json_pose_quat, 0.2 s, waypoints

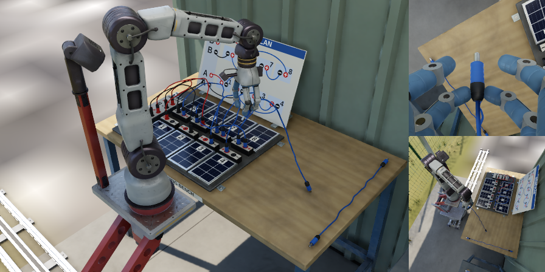R 552 -158 462, -7 -4 -100, 43 90 -7, 43, tips 18 -29 147, 18 30 147, -18 14 144, -18 -14 144. Camera -415 -1007 1267, 55 60 -58, 71 -70 -6
{"arm": {"position": [0.552, -0.158, 0.462], "rotation": [0.030, -0.224, -0.974, 0.028], "gripper": 0.043, "thumb": [0.018, -0.029, 0.147], "index": [0.018, 0.030, 0.147], "middle": [-0.018, 0.014, 0.144], "ring": [-0.018, -0.014, 0.144]}}

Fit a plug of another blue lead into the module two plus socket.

{"arm": {"position": [0.545, -0.141, 0.473], "rotation": [0.007, -0.224, -0.974, 0.023], "middle": [-0.018, -0.003, 0.136], "ring": [-0.018, 0.004, 0.136]}}
